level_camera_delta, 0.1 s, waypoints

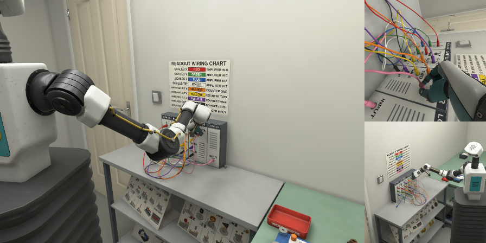R 82 401 1146, 42 74 53, -78 0 63, 1, tips 15 36 125, 16 59 126, 7 45 63, -10 43 56, -22 42 51. Base. Camera 595, -1 28 96, 100 2 0

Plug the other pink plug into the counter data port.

R511497512501500500499t503530487i505472487m500499501r500500500l500500500 B500500500
